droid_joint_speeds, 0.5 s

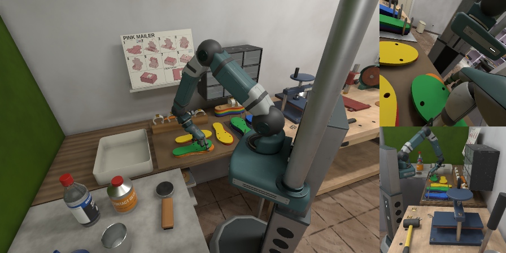R joints 7 42 110 65 -169, 389 -60 939, -4 -11 -99, -96 27 0, 70, tips 15 -11 123, 16 104 124, 7 43 74. Torso joints 731. Base. Camera -6 635 1581, 46 -70 -54, -86 -51 -6

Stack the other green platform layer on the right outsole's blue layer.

[0.00, 0.01, -0.01, 0.00, 0.00, 0.53, 0.000, 0.018, 0.002, 0.000, -0.018, 0.004, 0.000, 0.000, 0.000, 0.000, 0.000, 0.000, 0.000]
